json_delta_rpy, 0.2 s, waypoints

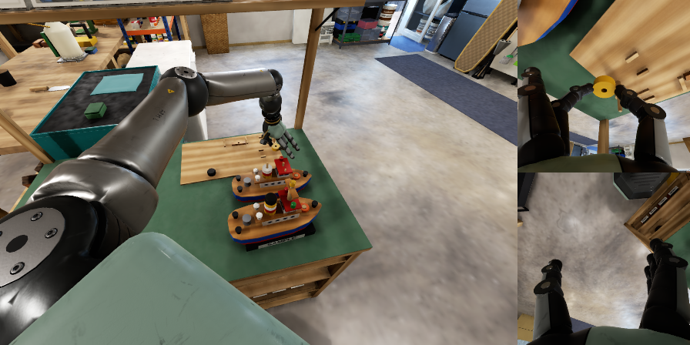R 379 -396 1179, 0 1 -100, 0 100 1, 126, tips 0 -75 145, 23 74 147, 0 74 147, -23 74 147. L 723 343 934, 22 -4 -98, 2 100 -3, 30, tips 0 25 145, 23 -92 138, 0 -22 146, -23 -92 138. Base. Head 33 48. Camera 122 42 1511, 56 36 -75, 54 -84 0

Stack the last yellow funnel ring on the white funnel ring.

{"right": {"position": {"x": -0.5, "y": 0.1, "z": -0.1}, "rotation": {"roll": -0.1, "pitch": 0.0, "yaw": 0.0}, "index": {"index_x": 0.0, "index_y": -0.1, "index_z": 0.0}, "middle": {"middle_x": 0.0, "middle_y": -0.1, "middle_z": 0.0}, "ring": {"ring_x": 0.0, "ring_y": -0.1, "ring_z": 0.0}}, "left": {"position": {"x": -22.8, "y": -7.5, "z": 47.2}, "rotation": {"roll": -0.3, "pitch": 0.5, "yaw": -1.0}, "grip": 0.12, "thumb": {"thumb_x": 0.0, "thumb_y": -10.8, "thumb_z": -3.2}, "index": {"index_x": 0.0, "index_y": 3.1, "index_z": 2.0}, "middle": {"middle_x": 0.0, "middle_y": 16.7, "middle_z": -5.9}, "ring": {"ring_x": 0.0, "ring_y": 3.1, "ring_z": 2.0}}, "base": {"forward": -0.1, "left": 0.0, "turn_left": 0.0}}
